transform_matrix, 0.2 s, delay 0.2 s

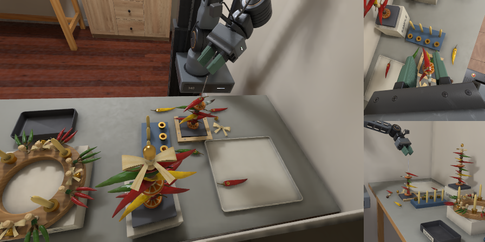R 442 -98 1121, 34 -62 -71, -88 -48 0, 32. Base. Camera 854 -263 1392, -59 18 -78, 13 98 13
matrix: 0.334 -0.880 0.338 0.442 -0.623 -0.475 -0.621 -0.098 0.707 -0.003 -0.708 1.121; gripper: 0.032
base: 0.000 0.000 0.000

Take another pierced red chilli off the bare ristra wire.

matrix: 0.339 -0.876 0.344 0.447 -0.621 -0.483 -0.617 -0.093 0.707 -0.005 -0.707 1.120
